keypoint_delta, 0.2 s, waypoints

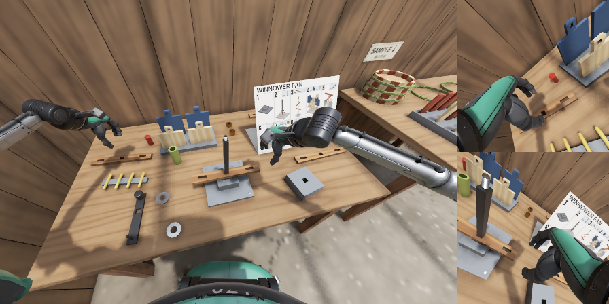R 135 390 333, -6 100 -1, -22 -1 98, 52, tips 15 13 124, 23 80 126, 7 80 126, -10 41 65, -22 39 59. L -454 419 434, 2 100 -1, 11 -1 -99, 52, tips 15 -13 124, 24 -80 125, 6 -80 125, -10 -40 66, -21 -39 60. Base. Head 1 42. Camera 561, 0 75 66, 100 0 0

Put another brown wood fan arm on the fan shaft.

R500500500500501501500501501t500500500i500500500m500499500r500500500l500500500 L462536497500502498495500506t500500500i500500500m500501500r499500500l501500500 B500500500
